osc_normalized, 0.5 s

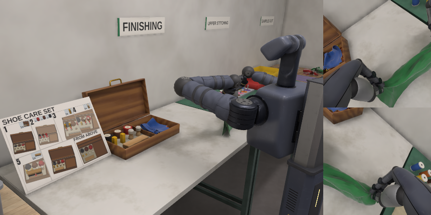R 534 -244 119, -26 -1 -97, 86 45 -23, 0, tips 16 42 125, 25 49 125, 7 50 125, -10 43 56, -22 42 50. L 444 -68 119, -18 -19 -97, -91 -33 23, 0, tips 15 -39 124, 24 -47 125, 6 -49 124, -10 -43 56, -22 -42 51. Base. Camera -630 1065 680, 79 -52 -33, -55 -84 3

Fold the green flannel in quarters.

[0.160, 0.080, -0.144, -0.011, 0.038, 0.002, 1.00, 0.000, 0.000, 0.000, 0.000, 0.000, 0.000, 0.000, 0.000, 0.000, 0.000, 0.000, 0.000, 0.000, 0.000, 0.000, 0.161, 0.076, -0.141, -0.020, 0.040, -0.001, 0.99, 0.000, 0.000, 0.000, 0.000, 0.000, 0.000, 0.000, 0.000, 0.000, 0.000, 0.000, 0.000, 0.000, 0.000, 0.000, 0.000, 0.000, 0.000]
